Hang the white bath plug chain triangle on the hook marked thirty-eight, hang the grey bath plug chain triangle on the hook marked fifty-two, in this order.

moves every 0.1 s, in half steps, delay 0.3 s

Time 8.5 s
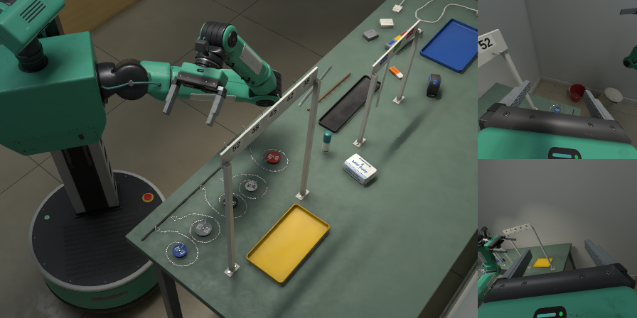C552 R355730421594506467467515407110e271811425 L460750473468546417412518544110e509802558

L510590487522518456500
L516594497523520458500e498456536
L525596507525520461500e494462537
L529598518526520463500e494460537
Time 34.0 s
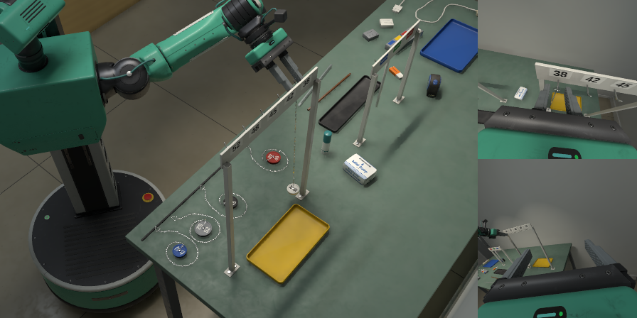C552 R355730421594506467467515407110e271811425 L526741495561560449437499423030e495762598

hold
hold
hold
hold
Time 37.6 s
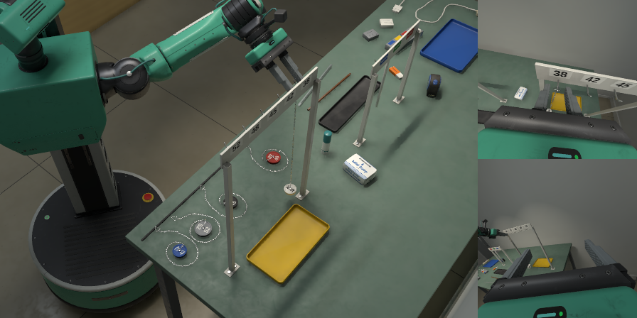C552 R355730421594506467467515407110e271811425 L526741495561560449437499423030e495762598

L450492536504502498500
L431498542507506497500
L411520531519518488500
L399542512531528480500
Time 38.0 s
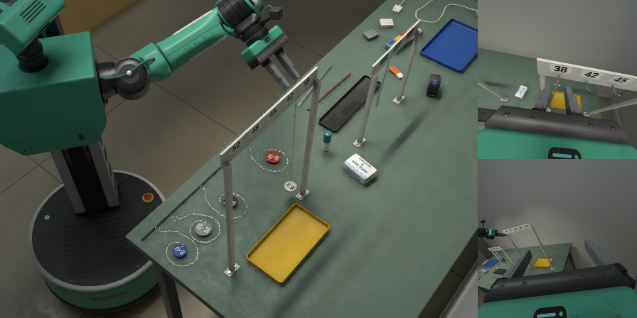C552 R355730421594506467467515407110e271811425 L522740498561560449436500423030e494762600

L402560494538536477500
L409568480543540478500
L417568474546542480500
L424564474548542484500
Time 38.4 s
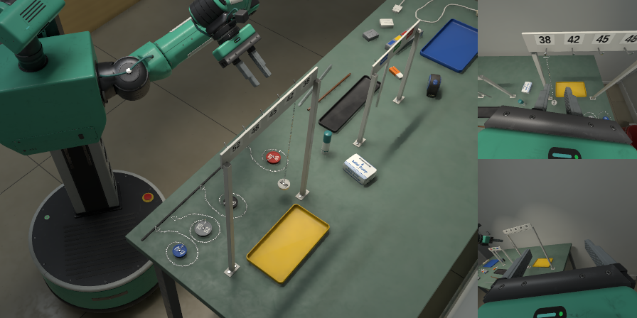C552 R355730421594506467467515407110e271811425 L503746503561562450427519434030e490761606

L430560473548544490500
L434558473549544497500
L436556473548544499500
L438556472546546502500
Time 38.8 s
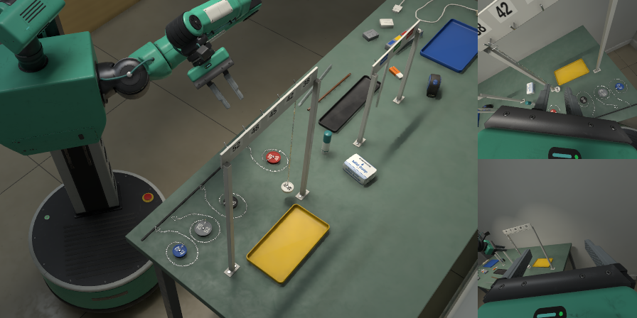C552 R355730421594506467467515407110e271811425 L487760497556570455417547470030e491757602

L440556471545550503500
L443558472540552503500
L443560472536552504500
L444560471535554507500
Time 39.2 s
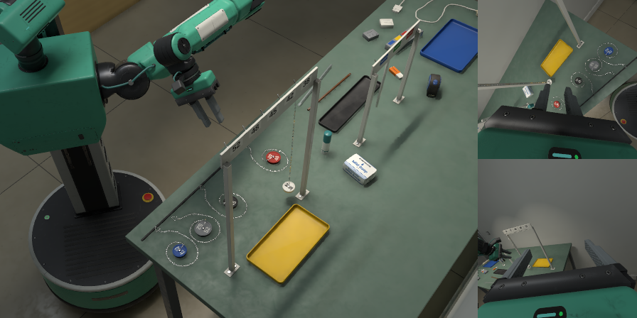C552 R355730421594506467467515407110e271811425 L474773491543583466415550515030e493748591

L444560471534556507500
L447562472532556508500
L448568474531558511500
L450572474529558512500
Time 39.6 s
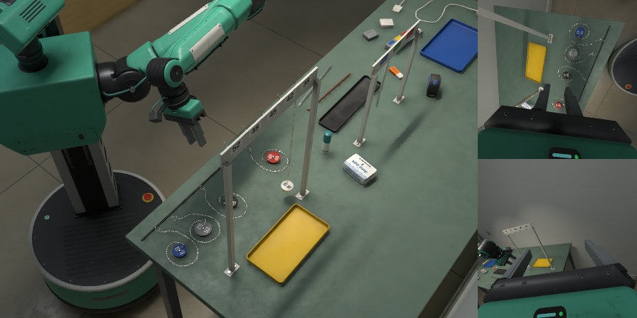C552 R355730421594506467467515407110e271811425 L462786485530593476429538559030e494739579

L452576473525558513500
L455582476521560515500
L461592480517562515500
L467602484514562513500
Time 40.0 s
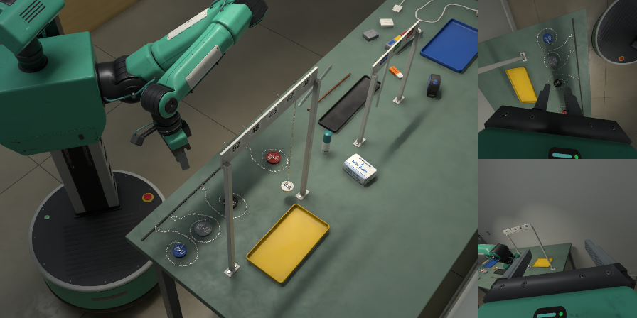C552 R355730421594506467467515407110e271811425 L452801479516598489459517590030e494733564

L478610490511560511500
L490614496507556506500
L497604499502542504500
L498586501501526502500
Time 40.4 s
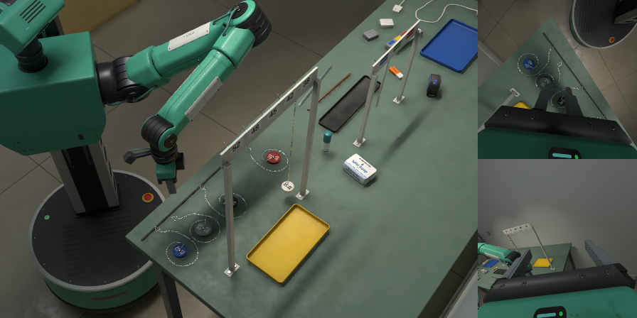C552 R355730421594506467467515407110e271811425 L444821475504600498501502600030e496735547

L498560501501512502500
L498536501
L500516500
hold
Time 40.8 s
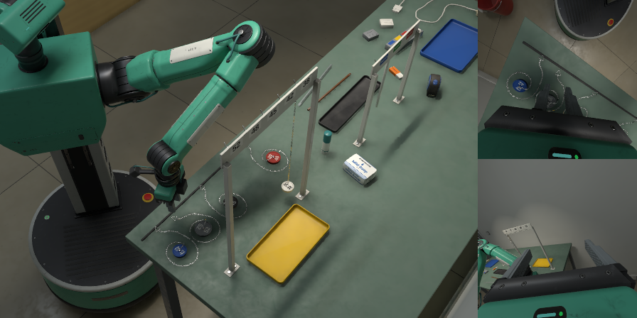C552 R355730421594506467467515407110e271811425 L444842474502600500528499596030e498741534

hold
L499498503
hold
hold
L496510502500502500495
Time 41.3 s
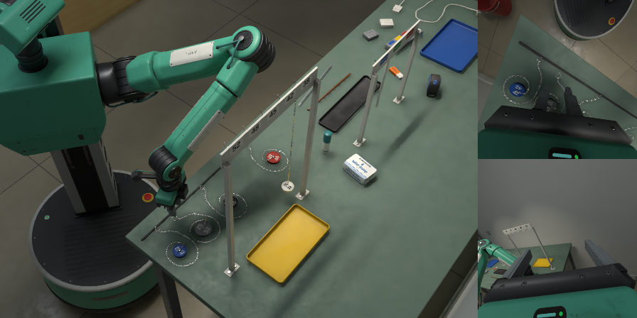C552 R355730421594506467467515407110e271811425 L444845474501600500529500596030e499743531

L495524504
L495538504500504500500
L495546504498504501500
L495540504
L497528503
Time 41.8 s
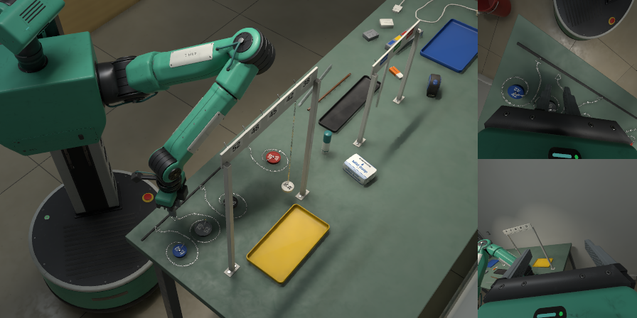C552 R355730421594506467467515407110e271811425 L443848474501600500529499596025e499743529

L499512503
hold
hold
hold
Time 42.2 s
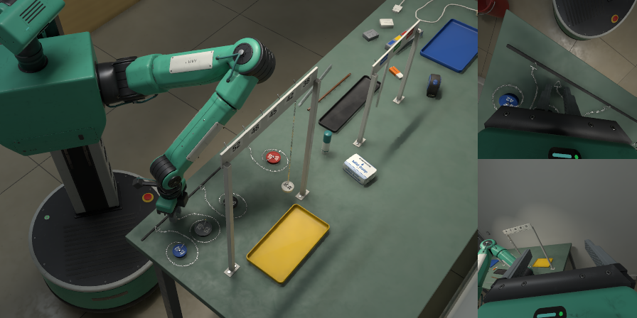C552 R355730421594506467467515407110e271811425 L443856475501600500531500595025e499746524

L498500501
L498502501
L498506501
L498508501
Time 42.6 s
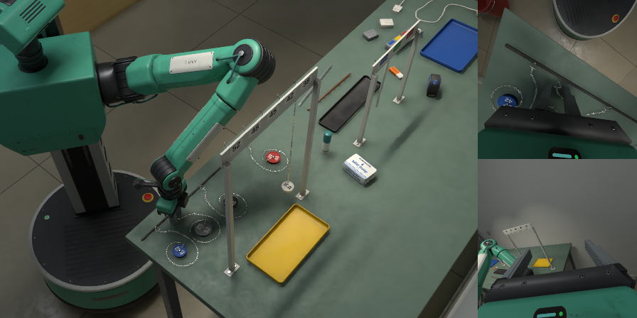C552 R355730421594506467467515407110e271811425 L443857475501600499531500595025e499747524

L498508501
L498506501
L499506503
L499508503
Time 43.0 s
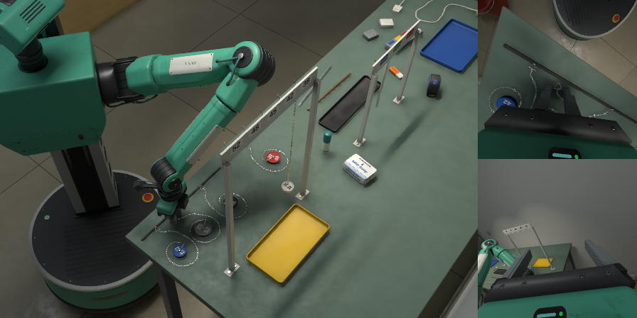C552 R355730421594506467467515407110e271811425 L443859474501600500531500595025e499747523

L499498503
hold
hold
hold
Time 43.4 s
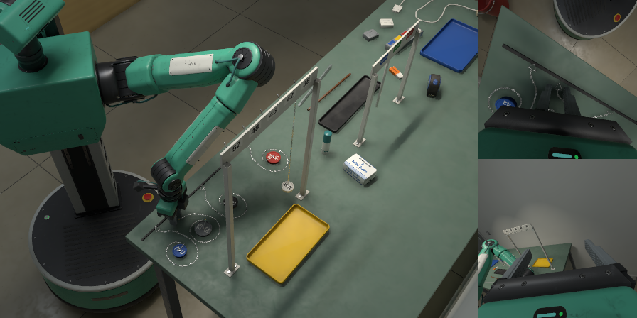C552 R355730421594506467467515407110e271811425 L443859474501600499531501595025e499748522

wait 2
L498502501
L498506501500500500497
hold
L499506503502500499497
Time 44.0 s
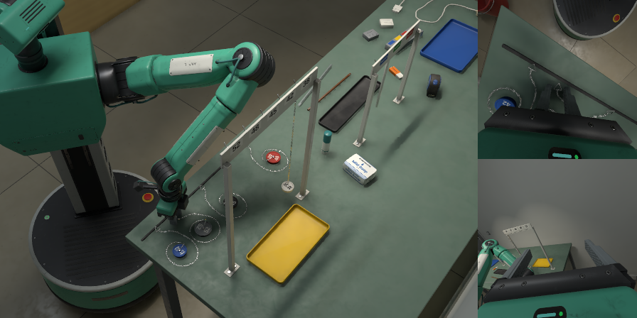C552 R355730421594506467467515407110e271811425 L443859475501600499531500595025e499747522

hold
L500506504500500500497
hold
L500506504502500499497
